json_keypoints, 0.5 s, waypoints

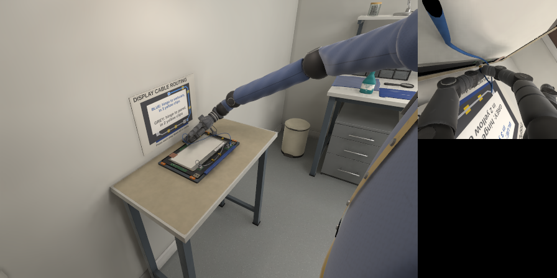R 952 -267 870, 19 90 -40, -76 40 52, 54, tips 0 -17 178, 15 -2 167, -15 122 159. Base. Camera 164 330 1468, 61 -59 -52, -72 -70 -5
{"arm": {"points": [928.3, -374.2, 918.2, 979.6, -281.5, 850.9, 923.6, -252.1, 889.3], "thumb": [0.0, -16.6, 177.8], "index": [15.2, -2.5, 167.2], "middle": [-15.2, 122.3, 159.1]}, "base": [0.0, 0.0, 0.000]}

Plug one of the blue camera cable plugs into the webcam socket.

{"arm": {"points": [927.5, -373.4, 918.7, 973.2, -277.7, 855.2, 928.4, -254.2, 885.9], "thumb": [0.0, -7.5, 174.5], "index": [15.2, -13.8, 160.2], "middle": [-15.2, 122.4, 159.1]}}
